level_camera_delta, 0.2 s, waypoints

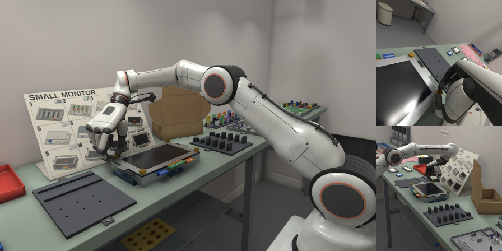R -259 298 709, -2 100 -5, -33 -5 -94, 4, tips 25 48 154, 26 84 157, 9 62 92, -14 58 82, -30 58 75. Base. Camera 339, 0 25 97, 100 2 0

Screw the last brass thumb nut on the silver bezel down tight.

R501500501500521500496t501505498i501494498m500501498r499501498l500501499 B500500500
